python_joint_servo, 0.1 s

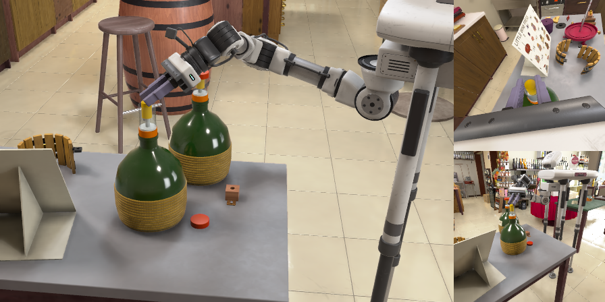R joints 1 101 -67 98 -120 75 53, 678 499 328, 56 62 -55, 74 -68 0, 23. Torso joints 531. Base. Camera 20 1502 819, 37 -81 -47, -91 -42 2
arm.servo_j([0.014, 1.768, -1.171, 1.711, -2.089, 1.307, 0.917])
arm.gripper.move(0.023)
torso.move(0.531)
base.move(0.000, 0.000, 0.000)

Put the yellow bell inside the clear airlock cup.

arm.gripper.move(0.063)
